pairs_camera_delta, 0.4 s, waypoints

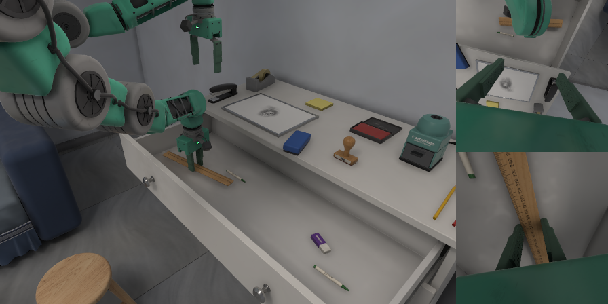R -114 55 1092, 1 84 54, -60 44 -67, 33. L -68 -278 974, 1 84 54, -64 -41 65, 104. Camera 648, -1 -84 -54

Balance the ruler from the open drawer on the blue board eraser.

R: position x=+92 y=-60 z=-92 rotation rx=-0.1 ry=+16.2 rz=+10.1 grip=-33 | L: position x=+0 y=+1 z=+0
